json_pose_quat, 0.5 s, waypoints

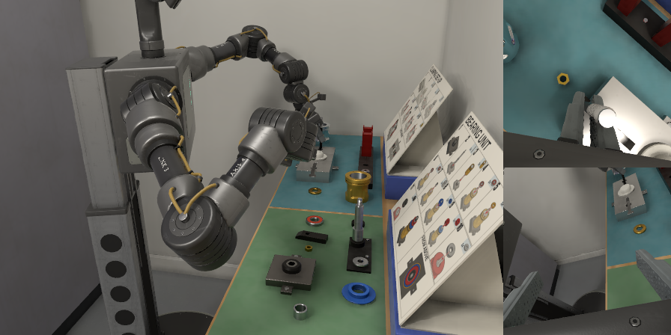R 371 -232 244, -3 91 -42, 95 -10 -28, 110. L 591 344 73, 47 10 -88, 20 -98 0, 9. Base. Camera 250 -1235 608, 4 93 -37, 100 -6 -4
{"right": {"position": [0.371, -0.232, 0.244], "rotation": [0.442, -0.674, -0.504, -0.310], "gripper": 0.110}, "left": {"position": [0.591, 0.344, 0.073], "rotation": [0.026, -0.963, -0.098, -0.249], "gripper": 0.009}, "base": [0.000, 0.000, 0.000]}

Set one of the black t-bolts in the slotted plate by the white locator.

{"left": {"position": [0.587, 0.337, 0.074], "rotation": [0.025, -0.964, -0.099, -0.247], "gripper": 0.000}}
